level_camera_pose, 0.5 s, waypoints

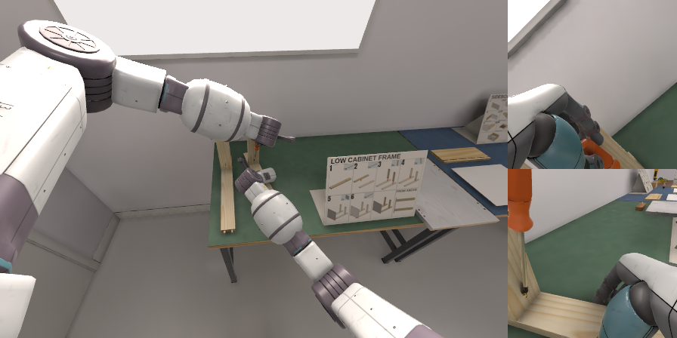R 39 718 627, -19 84 51, 94 1 34, 34, tips 22 20 153, 22 94 154, 9 55 79. L 22 500 669, -16 93 33, 2 34 -94, 11, tips 22 -43 152, 35 -75 154, 8 -73 153. Base. Head 2 46. Camera 1538, 0 72 70, 100 0 0
R510680407481584551594501534034t500500500i500500500m500500500 L505625417484593533502534406011t500500500i500500500m500500500 B500500500 E500500

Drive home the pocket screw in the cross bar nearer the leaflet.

R510680407481584551594501534019t502529494i504471493m500499501 L504621414490595530585524453000t503477491i496514495m501510496
